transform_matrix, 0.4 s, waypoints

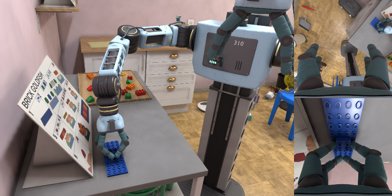R 615 -151 33, 15 26 -95, -83 56 3, 31, tips 18 -22 130, 19 25 131, -19 8 127, -19 -8 127. L 559 164 406, 0 0 -100, 0 -100 0, 112, tips 19 66 131, 19 -66 131, -19 -66 131, -19 66 131. Base. Camera 997 248 511, -72 -52 -45, -60 80 4
right matrix: -0.545 -0.825 0.147 0.615 -0.784 0.564 0.259 -0.151 -0.297 0.026 -0.955 0.033; gripper: 0.031; thumb: 0.018 -0.022 0.130; index: 0.019 0.025 0.131; middle: -0.019 0.008 0.127; ring: -0.019 -0.008 0.127
left matrix: 1.000 0.000 -0.003 0.559 0.000 -1.000 0.001 0.164 -0.003 -0.001 -1.000 0.406; gripper: 0.112; thumb: 0.019 0.066 0.131; index: 0.019 -0.066 0.131; middle: -0.019 -0.066 0.131; ring: -0.019 0.066 0.131
base: 0.000 0.000 0.000

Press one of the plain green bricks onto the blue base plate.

right matrix: -0.551 -0.821 0.149 0.604 -0.779 0.571 0.260 -0.159 -0.298 0.027 -0.954 0.075; gripper: 0.045; thumb: 0.018 -0.030 0.131; index: 0.019 0.031 0.131; middle: -0.019 0.028 0.131; ring: -0.019 -0.029 0.131
left matrix: 1.000 0.000 -0.001 0.560 0.000 -1.000 0.000 0.165 -0.001 0.000 -1.000 0.406
